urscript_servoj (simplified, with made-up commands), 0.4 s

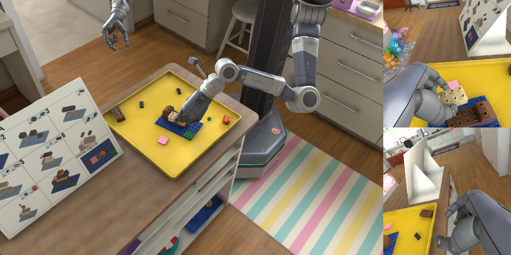R joints 83 103 -117 93 6 25 150, 520 -332 165, 21 79 -57, 97 -25 0, 23, tips 15 20 125, 15 73 125, 7 44 74, -10 41 66, -22 39 59. L joints 34 49 -69 97 25 -69 75, 577 49 87, 16 -47 -87, -95 -30 -1, 13, tips 15 -28 124, 15 -69 125, 6 -44 64, -10 -41 57, -22 -41 51. Torso joints 430. Base. Camera 1109 572 916, -49 -42 -77, -68 73 3
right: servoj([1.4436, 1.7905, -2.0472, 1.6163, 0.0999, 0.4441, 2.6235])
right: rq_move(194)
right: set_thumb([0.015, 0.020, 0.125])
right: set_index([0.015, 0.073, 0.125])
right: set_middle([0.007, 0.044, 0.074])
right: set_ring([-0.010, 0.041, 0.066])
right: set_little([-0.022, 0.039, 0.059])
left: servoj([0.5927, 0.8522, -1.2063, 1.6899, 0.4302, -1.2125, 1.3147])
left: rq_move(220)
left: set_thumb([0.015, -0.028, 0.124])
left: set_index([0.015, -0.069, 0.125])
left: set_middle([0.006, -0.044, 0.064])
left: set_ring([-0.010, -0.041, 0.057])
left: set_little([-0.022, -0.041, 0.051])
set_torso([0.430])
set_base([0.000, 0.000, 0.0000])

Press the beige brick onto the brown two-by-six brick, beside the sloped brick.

right: servoj([1.4434, 1.7915, -2.0470, 1.6169, 0.1003, 0.4434, 2.6240])
right: rq_move(193)
right: set_middle([0.006, 0.044, 0.073])
right: set_little([-0.021, 0.039, 0.059])
left: servoj([0.6226, 0.8190, -1.2491, 1.7551, 0.4594, -1.2000, 1.2583])
left: rq_move(255)
left: set_thumb([0.016, -0.045, 0.118])
left: set_index([0.018, -0.050, 0.120])
left: set_middle([0.006, -0.045, 0.063])
left: set_ring([-0.011, -0.042, 0.056])
left: set_little([-0.022, -0.042, 0.050])
set_base([0.000, 0.000, -0.0001])
